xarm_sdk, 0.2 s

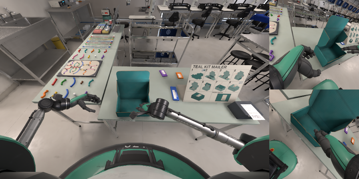R 284 -70 904, -26 -7 -96, 94 21 -27, 30, tips 56 104 75, 27 143 97, 4 153 102, -18 145 98, -40 123 85. L 354 236 938, -18 -75 -64, -98 16 9, 57, tips 15 -10 124, 20 -83 125, 4 -83 125, -12 -83 122, -28 -85 109. Base. Head 0 50. Camera 87 2 1428, 63 0 -78, 0 -100 0
right.set_servo_cartesian([283.9, -70.1, 904.4, -164.3, 0.3, 102.9])
right.set_gripper_position(263)
right.move_thumb(55.7, 103.8, 74.6)
right.move_index(26.8, 143.5, 96.7)
right.move_middle(4.4, 153.4, 101.9)
right.move_ring(-17.8, 144.9, 97.7)
right.move_little(-40.1, 122.6, 85.2)
left.set_servo_cartesian([354.1, 236.0, 938.2, 172.4, -49.5, -93.4])
left.set_gripper_position(508)
left.move_thumb(15.0, -10.3, 124.3)
left.move_index(20.5, -82.8, 124.9)
left.move_middle(4.2, -82.7, 124.9)
left.move_ring(-12.2, -82.9, 121.6)
left.move_little(-27.6, -85.4, 108.8)
base.move(0.0, 0.0, 0.0)
head.move(-0.1, 50.0)

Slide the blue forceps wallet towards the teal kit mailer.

right.set_servo_cartesian([284.8, -121.5, 891.1, -170.5, 0.6, 97.1])
right.set_gripper_position(266)
right.move_thumb(56.2, 103.8, 74.1)
right.move_index(26.9, 143.2, 96.9)
right.move_middle(4.5, 153.4, 101.5)
right.move_little(-40.1, 122.7, 85.1)
left.set_servo_cartesian([353.5, 235.0, 938.7, 172.5, -49.5, -93.5])
left.set_gripper_position(507)
left.move_thumb(14.7, -10.2, 124.3)
left.move_index(20.5, -83.0, 124.5)
left.move_ring(-12.1, -83.0, 121.6)
left.move_little(-28.2, -84.7, 109.5)
base.move(0.1, 0.0, 0.0)
